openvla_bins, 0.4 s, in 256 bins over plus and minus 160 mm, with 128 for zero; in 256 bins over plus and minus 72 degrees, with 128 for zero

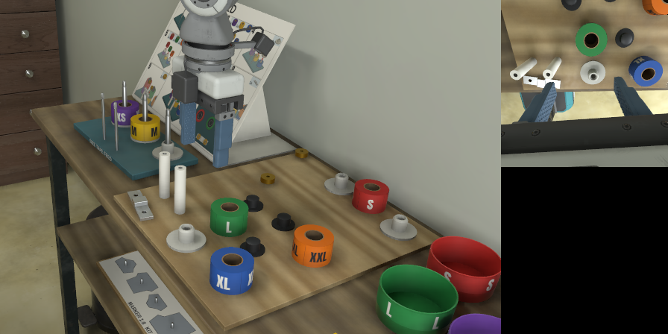R -67 -30 821, -8 89 45, 61 40 -69, 75. Camera 1319, 7 -89 -45

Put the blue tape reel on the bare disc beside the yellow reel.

152 185 88 128 128 128 174
